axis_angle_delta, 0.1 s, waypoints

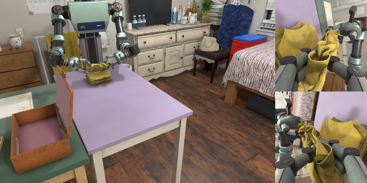R 609 -111 112, -7 90 -44, 32 -39 -86, 0, tips 0 -10 146, 12 4 147, -12 5 146. L 596 -10 113, 5 -94 -34, -22 -35 91, 0, tips 0 9 145, 12 -8 148, -12 -8 148. Base. Camera 1868 -244 563, -83 30 -46, 36 93 -3

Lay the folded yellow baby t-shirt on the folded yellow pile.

right position: 0.7 0.0 -1.1; rotation: -0.13 0.89 -0.43 7.6; thumb: 0.0 2.9 -1.7; index: 0.0 -2.3 -1.3; middle: 0.0 -2.2 -1.2
left position: 0.6 0.2 -1.2; rotation: 0.14 0.89 0.42 8.0; thumb: 0.0 -2.8 -1.7; index: 0.0 2.4 -1.3; middle: 0.0 2.4 -1.3
base: 0.0 0.1 0.0
